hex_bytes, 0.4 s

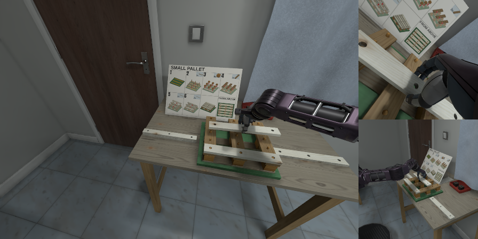R 268 378 431, 0 100 -1, 20 1 98, 35, tips 12 15 104, 20 62 105, 5 63 105, -8 35 47, -18 35 43. Base. Camera 488, 0 62 79, 100 0 0

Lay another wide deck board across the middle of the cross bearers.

8648078FD800800800C03800800800800800800800800800800800800800800800800800800
